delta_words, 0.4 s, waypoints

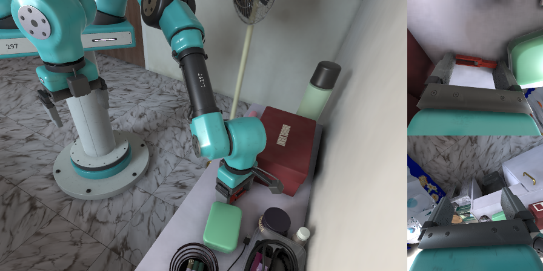R -251 306 424, 0 100 0, 68 0 73, 94. L 122 507 367, 5 100 -6, -74 0 -68, 79. Camera 521, 5 65 76, 100 -8 0

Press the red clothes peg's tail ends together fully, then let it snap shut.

L right 1 up 1 away 1 tipaway 0 close 4
